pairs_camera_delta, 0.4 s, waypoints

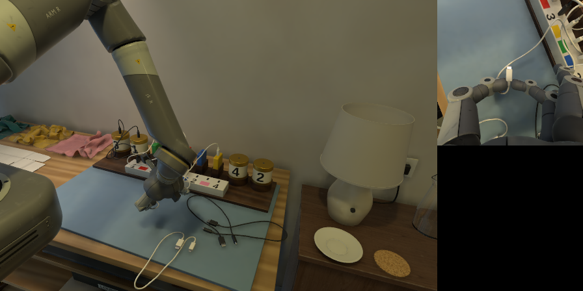R -200 176 865, -34 55 76, 69 -40 60, 5, tips 0 -17 159, 30 95 176, 0 11 161, -30 105 172. Base. Camera 627, 4 -89 -45

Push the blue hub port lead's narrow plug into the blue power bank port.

position x=+3 y=-40 z=-12 rotation rx=+3.8 ry=-8.6 rz=-11.8 grip=-5 thumb thumb_x=+0 thumb_y=+6 thumb_z=-4 index index_x=+0 index_y=-1 index_z=+0 middle middle_x=+0 middle_y=-11 middle_z=-6 ring ring_x=+0 ring_y=+2 ring_z=-2 | base forward=+0 left=+0 turn_left=+0.0
